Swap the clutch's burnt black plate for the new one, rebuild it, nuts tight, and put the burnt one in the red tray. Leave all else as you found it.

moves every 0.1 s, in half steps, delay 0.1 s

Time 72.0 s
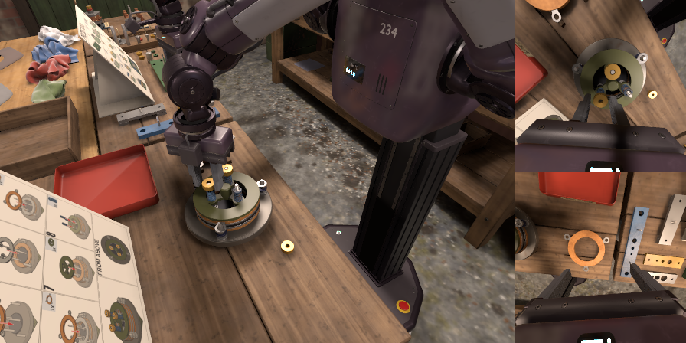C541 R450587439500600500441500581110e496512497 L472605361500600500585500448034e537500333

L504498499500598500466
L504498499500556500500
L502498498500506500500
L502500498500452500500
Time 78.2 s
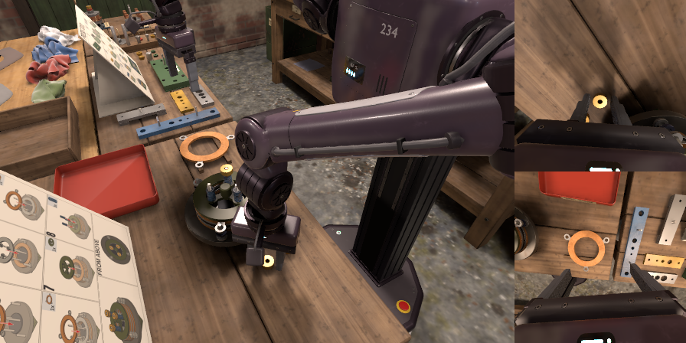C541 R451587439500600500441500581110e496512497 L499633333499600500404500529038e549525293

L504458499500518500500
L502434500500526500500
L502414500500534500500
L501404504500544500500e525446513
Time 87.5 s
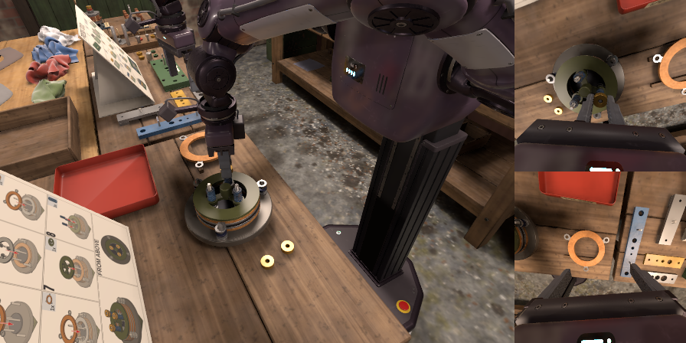C541 R450587439500600500441500581110e496512497 L480606372500600500463500593024e532512322

L502498500500394500500
L502498498500394500500e496510499
L502498498500394500500
L502498498498392500500e497500505
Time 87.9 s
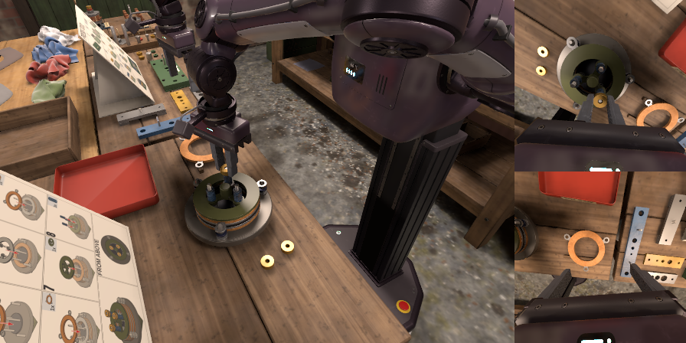C541 R451587439500600500441500581110e496512497 L480606372500600501407500536024e531516321

L502498498500392500500e499494506
L502498498500394500500e499496506
L504498497500394500500e497502505
L504498497500394500500e497502505
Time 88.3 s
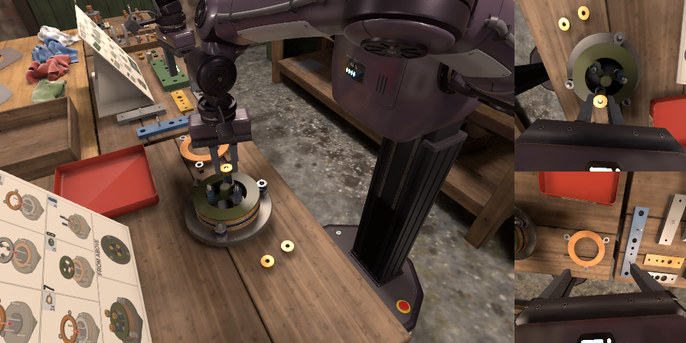C541 R450587439500600500441500581110e496512497 L480606372500600501410500456024e531515321

L504498497500394498500e498498509
L504498497500392500500e497500507
L504498499500392500500e497502505
L504498499500394500500e495506503
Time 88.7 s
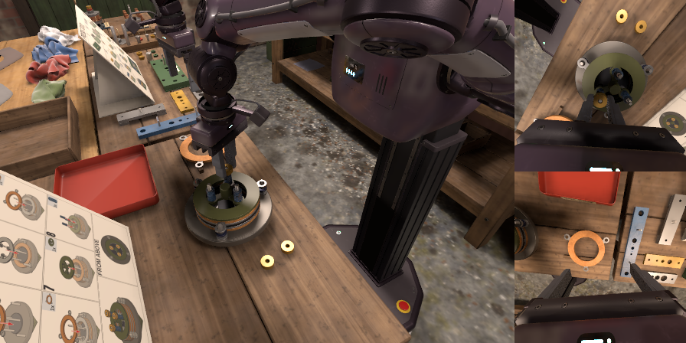C541 R450587439500600500441500581110e496512497 L480606372500600500462500407024e531515321

L504498499500402500500
L504498499500438500500e494512499
hold
hold
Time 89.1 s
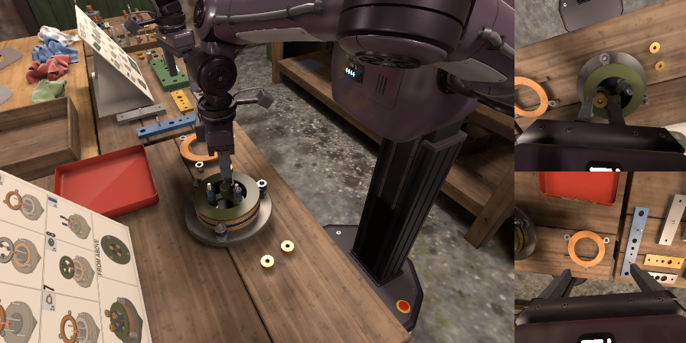C541 R450587439500600500441500581110e496512497 L480606372500600500509500400024e530516320

hold
L504498499500504500514
L504498499500514500510
L504498499500552500500
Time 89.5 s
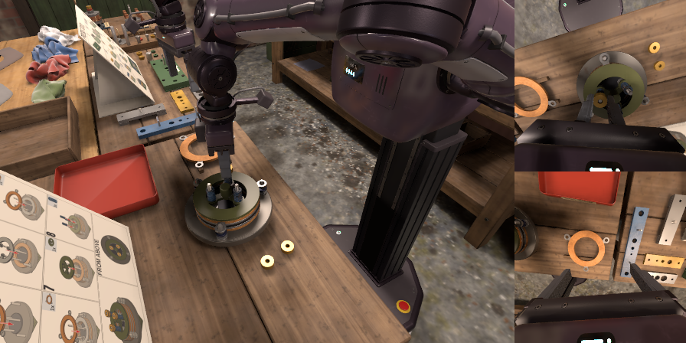C541 R450587439500600500441500581110e496512497 L480606372500600500504500400024e530516320

L504498499500588500500e505478515
L504498499500604500500
L502498500500608500500
L502500498500606500500e508474521
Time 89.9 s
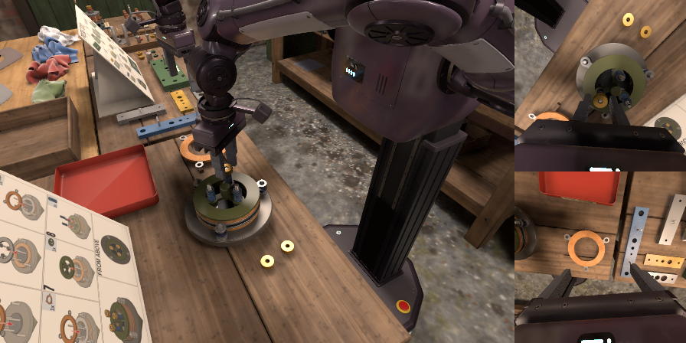C541 R451587439500600500441500581110e496512497 L480606372500600500427500431034e532511323

L504500497500606500500
L504498499500606500500
L502498502500606500500e509474525
L502498500500608502500
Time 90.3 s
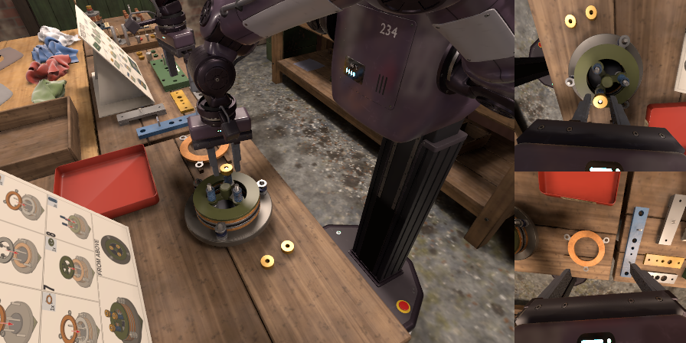C541 R450587439500600500441500581110e496512497 L480606372500600500400500496034e535505328

L504498497500608502500
L504498499500606500500e510476529
L502498500500606500500
L502498500500606500500
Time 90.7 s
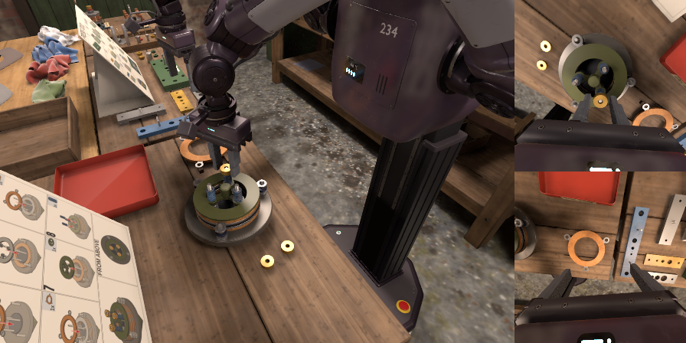C541 R451587439500600500441500581110e496512497 L480606372500600500438500578034e537499333

L504500497500606500500e513478532
L504498497500606502500e509484525
L504498499500606502500e502494512
L502498500500606500500e497502507
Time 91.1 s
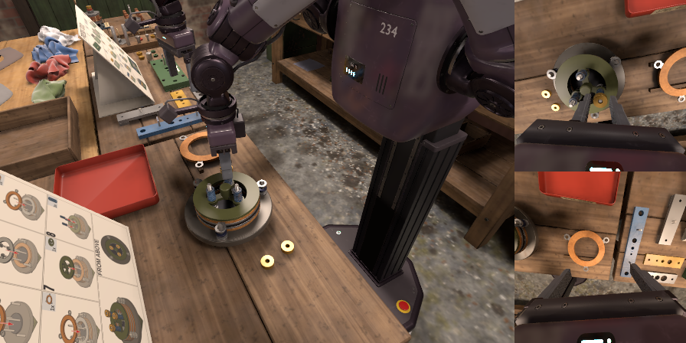C541 R451587439500600500441500581110e496512497 L480606372500600500505500600034e540495338

L502498498500606500500e496504501
L502500500502608500500e496504499
L504500499502608500500e496502503
L504498499500606500500e497502507
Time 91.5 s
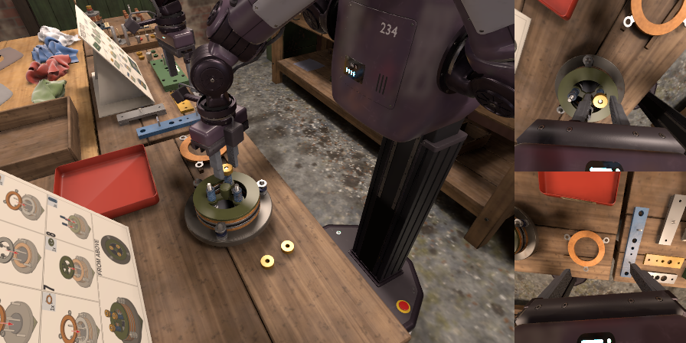C541 R450587439500600500441500581110e495512497 L480606372500600500583500556034e540495338

L502498500500606502500e496504503
L502498500500606502500e495506497
L504498499500606500500e493506497
L504498499500608500500e495504503
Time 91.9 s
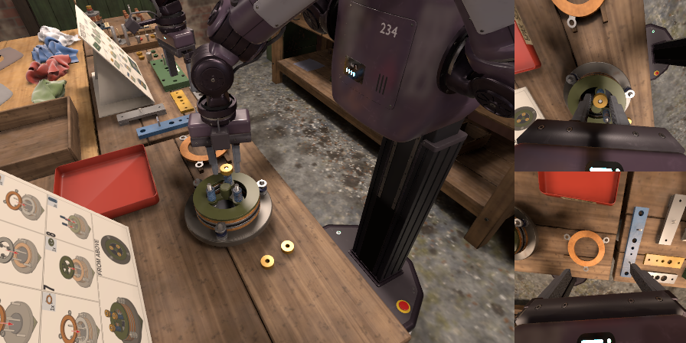C541 R450587439500600500441500581110e496512497 L480606372500600500597500477034e540495338

L502500500500608500500e497502507
L502500500500606500500
L502498498500598500466
L504498499500556500500
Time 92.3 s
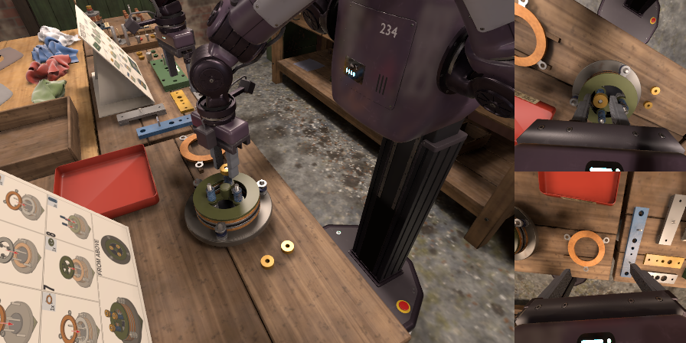C541 R450587439500600500441500581110e496512497 L480606372500600500559500420034e541494341

L504498499500506500500
L502498498500452500500
L502498498500412502500
L502500500500396502500
